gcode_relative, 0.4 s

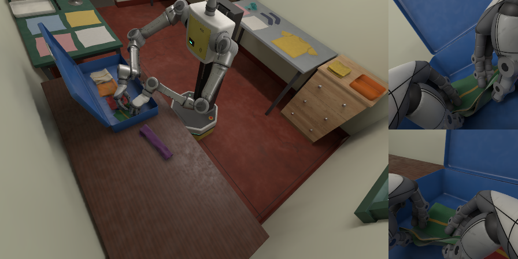R 715 61 812, -11 55 -83, 97 26 4, 17, tips 16 34 134, 26 67 135, 7 67 135, -11 44 71. L 697 134 811, 26 7 -96, -93 -25 -27, 12, tips 16 -37 134, 26 -65 135, 7 -65 135, -11 -43 71. Base. Camera 920 849 1776, -42 -35 -84, -79 60 14

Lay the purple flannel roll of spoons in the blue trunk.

T1 G91 G1 X-11.2 Y-3.0 Z1.2 A-0.8 B2.5 C-0.1 S33.0
T1 M100 (thumb) -0.9 -7.9 0.0
T1 M100 (index) 0.0 8.0 0.0
T1 M100 (middle) 0.0 7.2 0.0
T2 G91 G1 X-11.5 Y-2.4 Z0.0 A-1.0 B2.9 C0.0 S33.2
T2 M100 (thumb) -1.8 9.2 0.0
T2 M100 (index) -0.1 -9.3 0.0
T2 M100 (middle) 0.0 -8.9 0.0
